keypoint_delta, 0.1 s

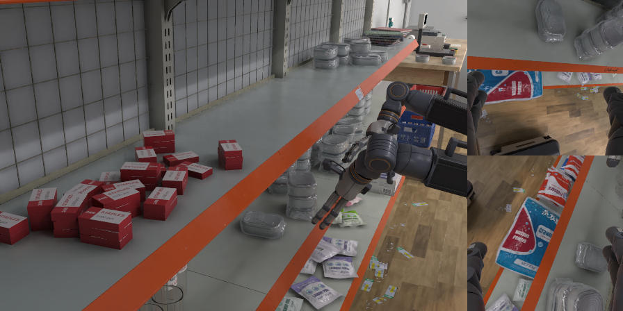R 401 525 1323, -38 79 -48, -89 -45 -3, 126, tips 0 -75 146, 12 74 147, -12 74 147. L 258 541 1133, -26 76 60, 50 -43 75, 126, tips 0 75 145, 12 -74 147, -12 -74 147. Camera 1399, 0 35 94, 100 -1 0

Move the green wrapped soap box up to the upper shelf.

R500511500t500500500i500500500m500500500 L500511501
